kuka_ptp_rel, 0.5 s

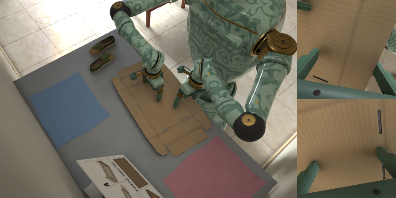R joints 91 21 -92 109 -137 107 -120, 437 -40 15, 0 0 -100, -11 -99 0, 110. L joints 98 30 -107 141 89 -105 52, 357 99 14, 26 -2 -97, -96 8 -26, 100. Torso joints 210. Base. Camera 830 430 926, -33 -41 -85, -80 60 2

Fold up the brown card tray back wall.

R: GRIP(110.0)
L: PTP_REL {A1 1.83, A2 0.04, A3 0.82, A4 0.52, A5 2.02, A6 -0.24, A7 0.14}
L: GRIP(99.9)
